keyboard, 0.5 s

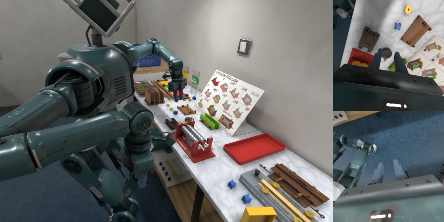R -58 422 361, 1 100 1, 41 1 -91, 27. L 93 446 987, 14 99 7, 71 -15 69, 33. Base. Camera 597, 2 48 88, 100 -4 0

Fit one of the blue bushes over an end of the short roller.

L> a3 f43 w63 k4 q5 j6
